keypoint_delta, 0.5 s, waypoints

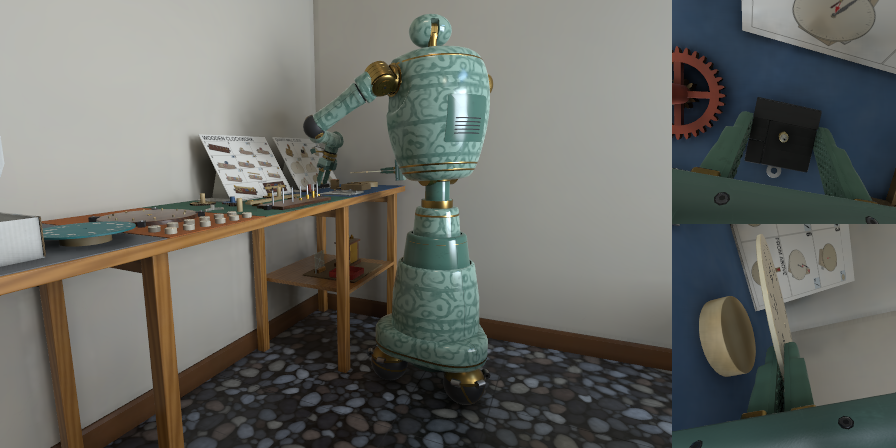R 252 96 2280, -92 6 38, -5 -100 3, 3. L -71 137 2034, -30 94 15, 43 -1 90, 55. Base. Camera 983, 0 17 99, 100 2 0

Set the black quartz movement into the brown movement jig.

R500500500500495500500504500 L505474510490500492541511490 B500500500
